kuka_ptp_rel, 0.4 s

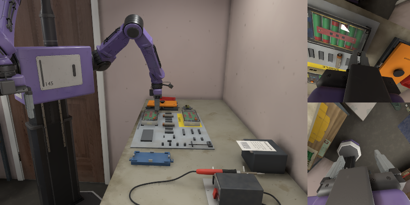R joints 169 -16 -13 121 40 -63 -8, 415 -280 229, 0 0 -100, 0 -100 0, 94. L joints 129 5 -55 127 84 -46 130, 254 510 50, 0 -1 -100, -75 66 0, 12. Torso joints 750. Base. Camera 1125 -410 439, -67 69 -27, 72 70 -1

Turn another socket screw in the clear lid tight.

L: PTP_REL {A1 0.08, A2 0.00, A3 0.04, A4 0.15, A5 0.06, A6 0.10, A7 0.04}
L: GRIP(0.4)
